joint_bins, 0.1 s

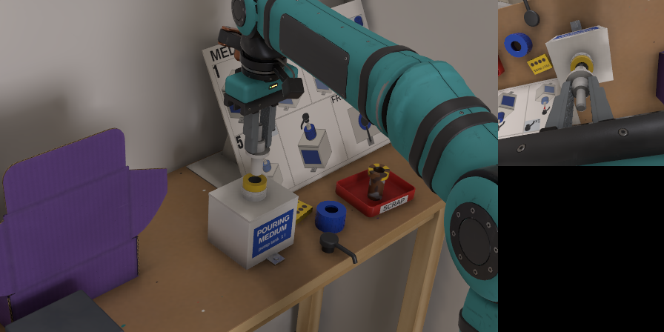R joints 29 4 90 0 85 -19, 626 -307 1002, 0 0 -100, 17 99 0, 20. Camera 19 561 1639, 49 -68 -54, -79 -61 5

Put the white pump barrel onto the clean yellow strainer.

128 128 128 128 128 128 24
